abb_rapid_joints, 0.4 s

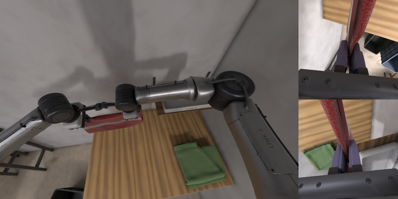R joints 95 15 -96 100 79 -84 -3, 510 20 506, 24 0 -97, 97 0 24, 8. L joints 71 50 -66 116 70 -96 149, 510 236 506, 25 0 -97, -97 2 -25, 8. Torso joints 577. Base. Camera 233 -14 959, 59 -11 -80, -19 -98 0
T_ROB_R: MoveAbsJ [94.5,14.8,-95.7,100.3,79.4,-83.8,-3.2], vmax, fine, tool0;
T_ROB_R: g_MoveTo 7.6;
T_ROB_L: MoveAbsJ [71.3,50.2,-66.5,115.8,70.4,-95.9,148.7], vmax, fine, tool0;
T_ROB_L: g_MoveTo 7.8;
Set_torso [577.4];
Set_base [0.0,0.0,0.0];

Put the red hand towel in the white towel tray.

T_ROB_R: MoveAbsJ [94.6,14.9,-95.6,100.1,79.7,-84.0,-3.6], vmax, fine, tool0;
T_ROB_R: g_MoveTo 4.3;
T_ROB_L: MoveAbsJ [71.5,50.0,-66.4,115.5,70.6,-96.1,148.8], vmax, fine, tool0;
T_ROB_L: g_MoveTo 4.2;
Set_base [2.4,0.0,-0.8];
